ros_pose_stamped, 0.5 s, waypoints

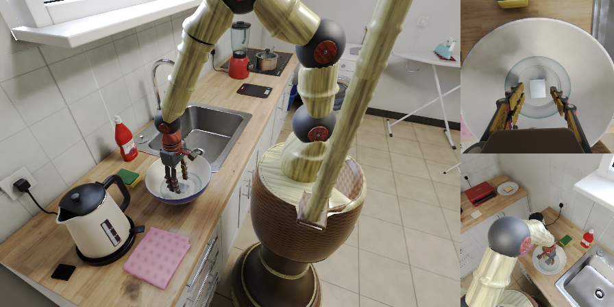R 462 141 964, 0 0 -100, -3 -100 0, 62. Camera 49 652 1645, 28 -71 -65, -93 -37 0
pose: {position: {x: 0.4616, y: 0.1412, z: 0.9644}, orientation: {x: 1.000, y: -0.014, z: 0.000, w: 0.001}}
gripper: {position: 0.0616}

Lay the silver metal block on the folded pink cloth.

pose: {position: {x: 0.4623, y: 0.1409, z: 0.9476}, orientation: {x: 1.000, y: -0.022, z: 0.003, w: 0.000}}
gripper: {position: 0.0276}
